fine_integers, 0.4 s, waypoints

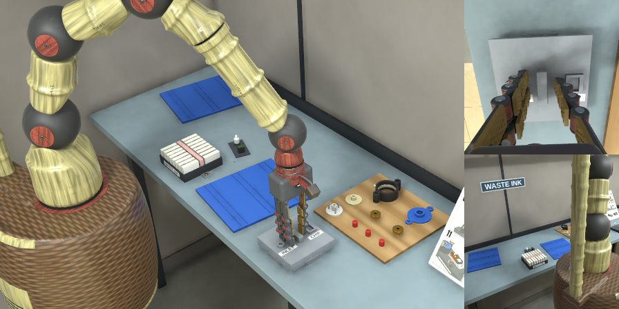R 337 -434 51, 0 -1 -100, 98 -19 1, 34. Base. Camera -620 -1279 1171, 56 60 -57, 68 -73 -9
33746,-43405,5093,24223,19890,0,3410,0,0,0

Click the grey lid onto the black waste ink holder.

33735,-43405,5126,24215,19877,5,811,-6,4,1
